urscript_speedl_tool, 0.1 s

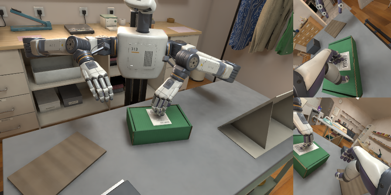R -114 396 603, 32 92 -24, 49 -38 -79, 50, tips 15 14 125, 21 79 125, 4 79 125, -13 80 121, -28 82 110. L 114 473 665, 10 99 7, 77 -12 62, 55, tips 15 -12 125, 22 -82 125, 4 -82 125, -13 -82 121, -27 -84 109. Base. Camera 562, 5 54 84, 100 -10 0

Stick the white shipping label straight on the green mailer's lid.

speedl(in_tool([0.000, 0.000, 0.000, 0.00, 0.00, 0.00]), a=5) # right
rq_move(122) # right
set_thumb([0.000, 0.000, 0.000]) # right
set_index([0.000, 0.000, 0.000]) # right
set_middle([0.000, 0.000, 0.000]) # right
set_ring([0.000, 0.000, 0.000]) # right
set_little([0.000, 0.000, 0.000]) # right
speedl(in_tool([0.066, 0.030, 0.008, 0.00, 0.00, 0.00]), a=5) # left
rq_move(109) # left
set_thumb([0.000, 0.000, 0.000]) # left
set_index([0.000, 0.000, 0.000]) # left
set_middle([0.000, 0.000, 0.000]) # left
set_ring([0.000, 0.000, 0.000]) # left
set_little([0.000, 0.000, 0.000]) # left
set_base([0.000, 0.000, 0.00])
